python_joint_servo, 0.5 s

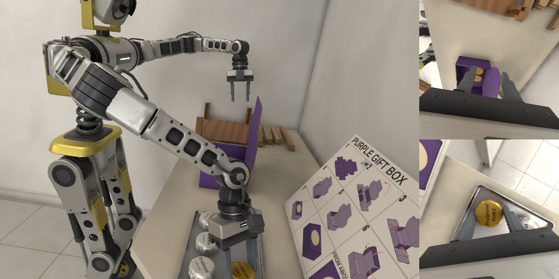R joints 87 49 -122 64 82 -51 -105, 551 -460 867, 22 -26 -94, -77 -64 0, 56. L joints 108 49 -103 88 105 -78 -53, 522 236 1091, 14 -17 -98, 99 0 14, 51. Torso joints 473. Base. Camera 487 -885 1311, -7 93 -35, 99 11 10
right.servo_j([1.524, 0.858, -2.125, 1.122, 1.428, -0.898, -1.840])
right.gripper.move(0.056)
left.servo_j([1.882, 0.848, -1.806, 1.530, 1.827, -1.364, -0.931])
left.gripper.move(0.051)
torso.move(0.473)
base.move(0.000, 0.000, 0.000)

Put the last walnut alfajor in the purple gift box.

right.servo_j([1.749, 0.907, -2.148, 1.434, 1.374, -1.100, -1.674])
right.gripper.move(0.054)
left.servo_j([1.885, 0.847, -1.805, 1.528, 1.828, -1.366, -0.931])
torso.move(0.472)
